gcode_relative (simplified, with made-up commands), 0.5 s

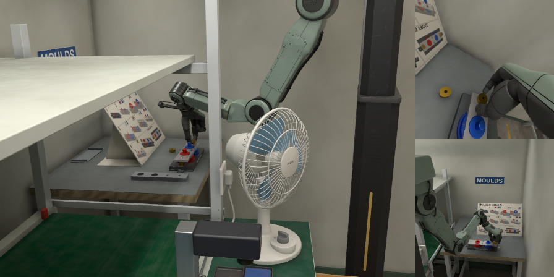R 607 -200 868, -1 -3 -100, -8 -100 3, 19, tips 20 29 149, 20 83 150, 8 52 90, -13 49 80. Base. Camera -59 1437 1371, 33 -90 -27, -94 -33 -3

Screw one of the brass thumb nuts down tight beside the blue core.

G91 G1 X0.1 Y-0.6 Z0.4 A0.0 B0.1 C33.8 S19.6
